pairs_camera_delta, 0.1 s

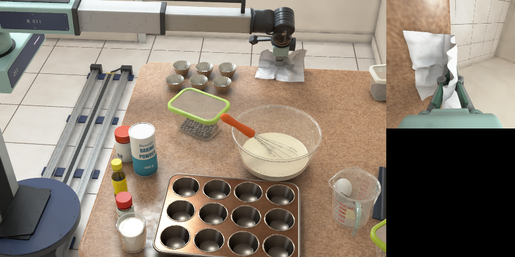R 300 -234 1949, 8 43 90, 10 -90 43, 2. Base. Camera 1988, -3 -78 -63

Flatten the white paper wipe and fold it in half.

position x=-1 y=+7 z=-5 rotation rx=+11.4 ry=+0.7 rz=-1.4 grip=-1
